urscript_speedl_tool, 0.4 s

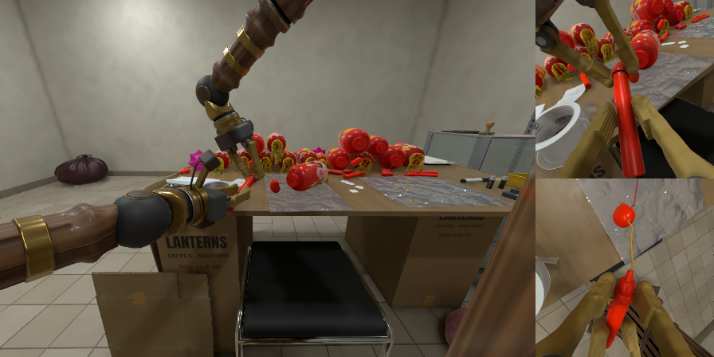R -34 139 447, 43 90 -2, 70 -35 -62, 22. L -65 165 391, 49 17 86, 87 1 -49, 18. Head -46 18. Camera 241, 0 32 95, 100 -1 0

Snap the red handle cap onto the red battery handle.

speedl(in_tool([-0.006, 0.001, -0.010, -0.01, 0.40, 0.00]), a=5) # right
rq_move(232) # right
speedl(in_tool([-0.001, -0.001, -0.001, 0.00, -0.01, 0.01]), a=5) # left
rq_move(234) # left
set_head([0.00, 0.00])
